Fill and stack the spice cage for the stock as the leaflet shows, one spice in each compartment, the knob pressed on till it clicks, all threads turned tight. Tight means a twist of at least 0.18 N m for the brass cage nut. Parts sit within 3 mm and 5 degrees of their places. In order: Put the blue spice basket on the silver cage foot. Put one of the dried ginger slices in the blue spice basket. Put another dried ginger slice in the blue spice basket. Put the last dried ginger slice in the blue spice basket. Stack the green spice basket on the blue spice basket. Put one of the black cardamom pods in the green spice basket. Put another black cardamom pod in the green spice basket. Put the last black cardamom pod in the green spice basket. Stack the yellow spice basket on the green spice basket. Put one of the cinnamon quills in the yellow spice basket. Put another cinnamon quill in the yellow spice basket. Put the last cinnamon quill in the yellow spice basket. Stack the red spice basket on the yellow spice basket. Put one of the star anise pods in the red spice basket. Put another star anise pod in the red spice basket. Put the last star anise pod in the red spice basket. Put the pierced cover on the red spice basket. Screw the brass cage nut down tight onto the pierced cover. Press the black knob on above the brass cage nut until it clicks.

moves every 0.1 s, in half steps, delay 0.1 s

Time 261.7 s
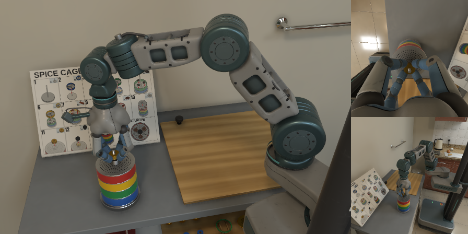C534 R456644417500600500568500574023t500479657i521500657m500521657r479500657e525561405

R499498502500610500500
R499498502502602501500t500506498i492500497m500491496r509500496e503498499
R500498500502566501500t500502499i497500499m500497499r503500499
Rt500499500i501500500m500501500r499500500
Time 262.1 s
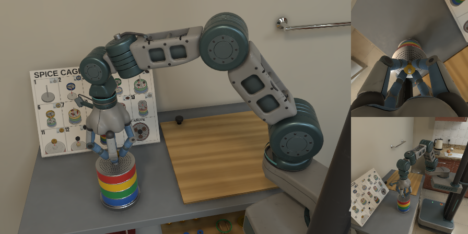C534 R456644417500600500598500517023t500479657i521500657m500522658r479500657e524561405

Rt500497500i503500500m500503500r497500500
Rt500495500i505500500m500505500r495500500
Rt500494500i506500500m500505499r494500499
R502500501t500496500i503500500r496500500
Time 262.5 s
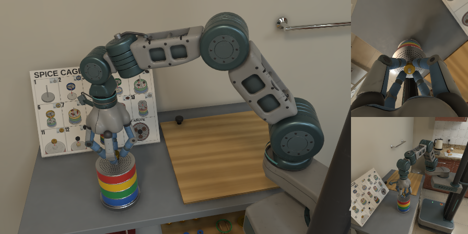C534 R456644417500600500599500513033t500474657i526500657m500526658r474500658e525561405

Ri502500500r498500500
hold
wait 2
R500502500500494500500
R500502500500456500500
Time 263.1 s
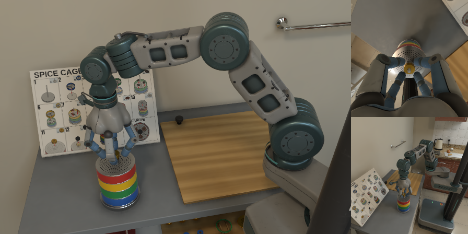C534 R456644417500600500599500514037t500472657i528500657m500528657r472500657e525561405

R500500500500414500500
R500498500500392500500
R501498498498388499500
R501500498498390499500
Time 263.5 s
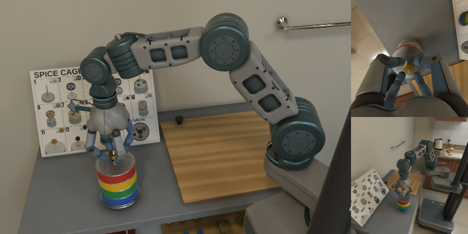C534 R456644417500600500572500569037t500472657i528500657m500528657r472500657e525562406

R500500500500390500500
R501500503500390500500
R500500500500390500500
R500500500500390500500
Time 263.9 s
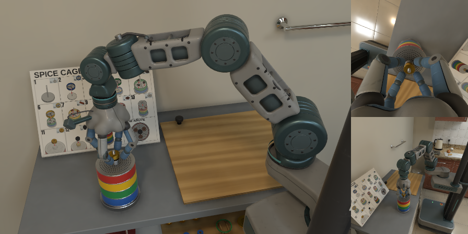C534 R456644417500600500509500600037t500472657i528500657m500528657r472500657e525562406

R500500500500390500500e504512506
R500500500498390499500
R502500501498390499500
R500500500500390500500
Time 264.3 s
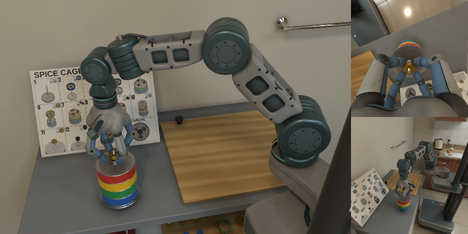C534 R456644417500600500426500567037t500472657i528500657m500528657r472500657e526564408

R501500498500390500500
R500498500500390500500
R499500502500390500500
R502500501500390500500
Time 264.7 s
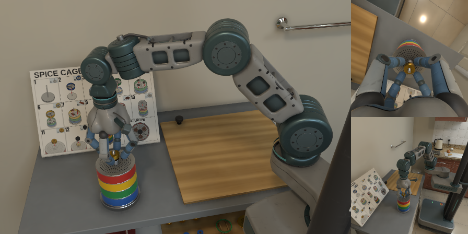C534 R456644417500600500400500502037t500472657i528500657m500528657r472500657e526565408

R503500499500390500500
R500500500500390500500
R500500500500390500500
R500500500500390500500
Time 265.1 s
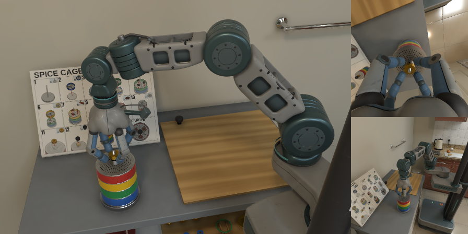C534 R456644417500600500431500428037t500472657i528500657m500528657r472500657e526566408

R500500500500390500500e501510503
R500500500500390500500
R500500500500390500500
R500498500500390500500
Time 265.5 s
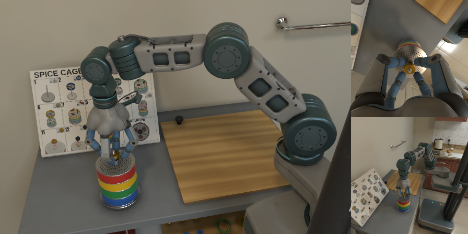C534 R456644417500600500505500400037t500472657i528500657m500528657r472500657e526567409

R500498500500388500500
R500500500499388502500
R500500500499398502500
R500500500500436500500
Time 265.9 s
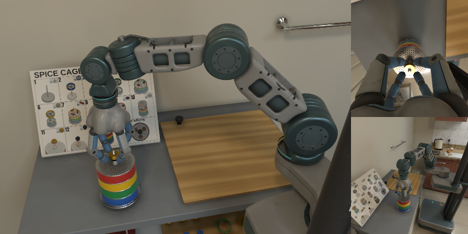C534 R456644417500600500577500437037t500472657i528500657m500528657r472500657e527568409

R500500500500476500500
R500500500
Rt500505500i496500500m500496500r505500500
hold
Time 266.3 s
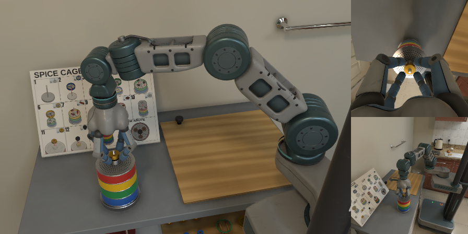C534 R456644417500600500592500461037t500472657i528500657m500528657r472500657e527568409

Rt500505500i496500500r505500500
Rt500505500i496500500m500496500r505500500
Rt500505500i496500500m500496500r505500500
Rt500499500i495500500m500496500r500500499
Rt500503498i496500498m500497498r505500497
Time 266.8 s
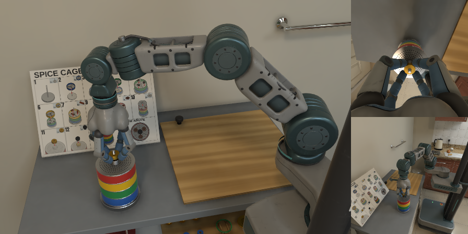C534 R456644417500600500592500461026t500478658i523500658m500524658r478500658e527568409

Rt500506497i492500496m500493496r510500495
Rt500507497
Rm500493497
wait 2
R502498501500546500500e501506503
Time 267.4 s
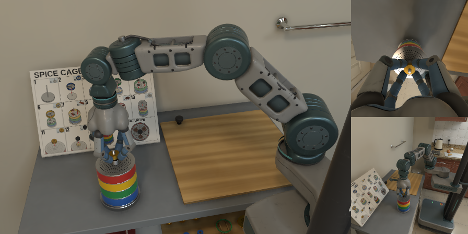C534 R456644417500600500592500461025t500479657i522500657m500523657r478500657e527568409

R502498501500592500500
R502498501500610500500
R500498500500610500500i491500496m500491497r511500496
R500498500500610500500t500507497i490500495m500490496r512500495
